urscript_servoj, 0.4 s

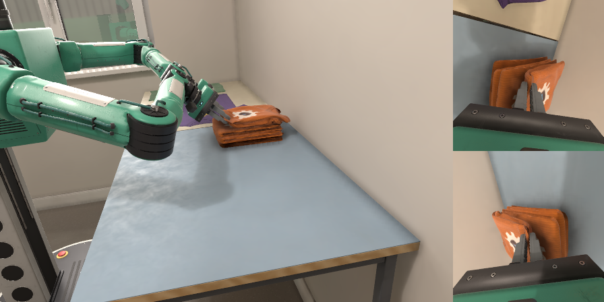R joints 70 24 -82 107 -155 86 172, 659 -34 98, 74 0 -67, -67 4 -74, 6. L joints 84 35 -99 111 33 -69 -4, 666 96 95, 73 -9 -67, 67 -4 74, 7. Torso joints 538. Base. Camera 457 -1052 428, 17 90 -40, 97 -23 -9
servoj([1.2206, 0.4223, -1.4242, 1.8666, -2.7045, 1.5047, 3.0025]) # right
rq_move(240) # right
servoj([1.4744, 0.6149, -1.7247, 1.9354, 0.5742, -1.1966, -0.0674]) # left
rq_move(239) # left
set_torso([0.538])
set_base([0.000, 0.000, 0.0000])

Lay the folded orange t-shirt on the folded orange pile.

servoj([1.2036, 0.4214, -1.4247, 1.8847, -2.7288, 1.5141, 3.0161]) # right
rq_move(241) # right
servoj([1.4678, 0.6313, -1.7247, 1.9576, 0.5665, -1.1920, -0.0628]) # left
rq_move(240) # left
set_base([0.000, 0.000, 0.0001])
